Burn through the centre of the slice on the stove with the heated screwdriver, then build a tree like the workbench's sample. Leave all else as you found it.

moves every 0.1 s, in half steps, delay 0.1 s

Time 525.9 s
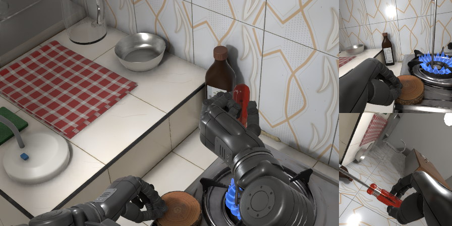C543 R519636399538503592408499538017t515531624i524563625m506563625r490543556l478541551e517645270 L482696395563576516478538410000t514458623i522449626m504450625r487449622l472447609e371670341

hold
hold
Li500502499
R501498498
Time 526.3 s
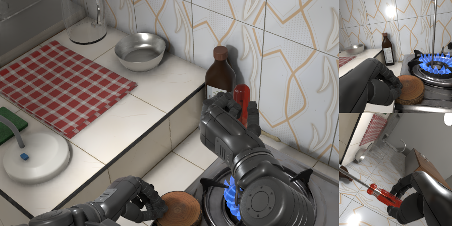C543 R519636399538503592408499538017t515531624i524563625m506563625r490543556l478541551e517645270 L482696395563576516478538410000t514458623i522449626m504450625r487449622l472447609e371670341

hold
R501498498
hold
hold
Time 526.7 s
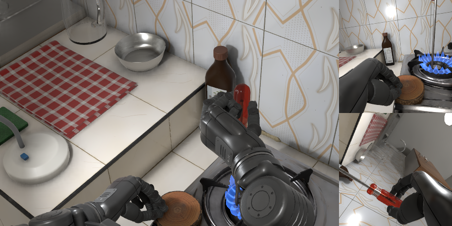C543 R519636399538503592408499538017t515531624i524563625m506563625r490543556l478541551e517645270 L482696395563576516478538410000t514458623i522449625m504450625r487449622l472447609e371670341

hold
hold
hold
hold
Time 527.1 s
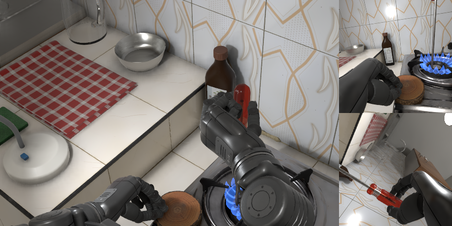C543 R519636399538503592408499538017t515531624i524563625m506563625r490543556l478541551e517645270 L482696395563576516478538410000t514458623i522449625m504450625r487449622l472447609e371670341

Li499503500
hold
hold
hold
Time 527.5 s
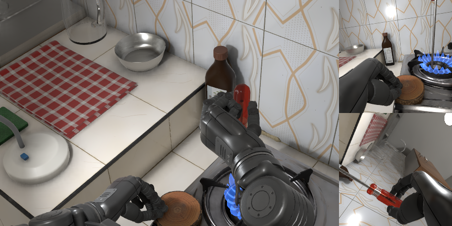C543 R519636399538503592408499538017t515531624i524563625m506563625r490543556l478541551e517645270 L482696395563576516478538410000t514458623i521449626m504450625r487449622l472447609e371670341

Li500503499
hold
hold
hold
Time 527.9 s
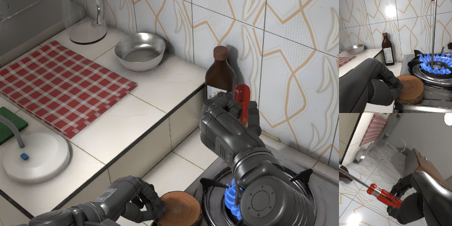C543 R519636399538503592408499538017t515531624i524563625m506563625r490543556l478541551e517645270 L482696395563576516478538410000t514458623i522449626m504450625r487449622l472447609e371670341

hold
hold
hold
hold
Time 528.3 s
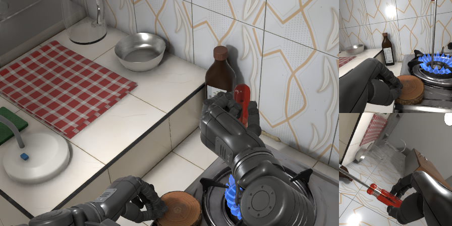C543 R519636399538503592408499538017t515531624i524563625m506563625r490543556l478541551e517645270 L482696395563576516478538410000t514458623i522449626m504450625r487449622l472447609e371670341

hold
hold
hold
hold
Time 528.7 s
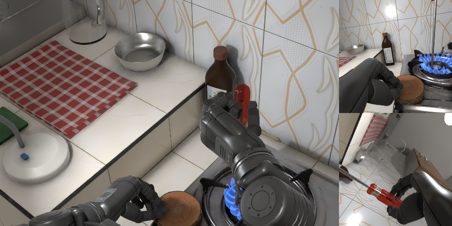C543 R519636399538503592408499538017t515531624i524563625m506563625r490543556l478541551e517645270 L482696395563576516478538410000t514458623i522449626m504450625r487449622l472447609e371670341

hold
hold
hold
hold
